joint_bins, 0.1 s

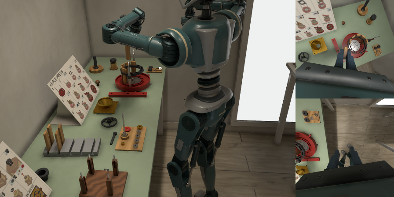R joints 107 73 -102 105 -84 93 68, 422 -378 330, 0 -1 -100, -59 -81 1, 34. L joints 98 23 -89 96 -110 89 80, 545 68 368, 47 7 -88, 14 -99 0, 9. Torso joints 498. Base. Camera -795 1156 973, 63 -59 -51, -69 -72 -4

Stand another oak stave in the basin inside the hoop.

128 128 128 128 128 128 128 79 129 110 127 101 128 132 135 0 128 128 128 128
